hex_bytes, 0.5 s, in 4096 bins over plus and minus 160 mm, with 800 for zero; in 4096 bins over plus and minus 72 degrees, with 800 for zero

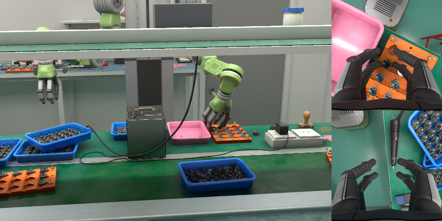R -499 369 1502, 1 100 0, 1 0 -100, 47, tips 18 -31 146, 18 31 146, -18 31 146, -18 -31 146. L 199 488 1480, -21 91 36, 87 1 49, 26, tips 18 21 147, 18 -21 146, -18 -22 147, -18 22 147. Base. Camera 525, 0 27 96, 100 1 0

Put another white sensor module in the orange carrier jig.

800800800800800800A0D8008008008008008008008008008008008008847666CC7FE7D980FCA1800800800800800800800800800800800800800800800
